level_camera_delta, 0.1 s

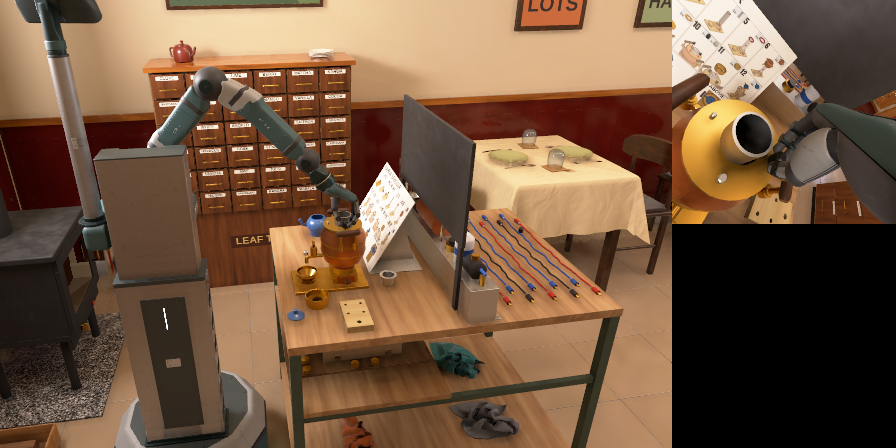R 22 733 1548, 0 99 -11, 100 0 5, 11, tips 15 34 124, 21 60 125, 4 59 125. Base. Camera 974, 0 43 90, 100 1 0

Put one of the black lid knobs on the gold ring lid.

R500503500500500500489t501509498i499492497m500499499 B500500500
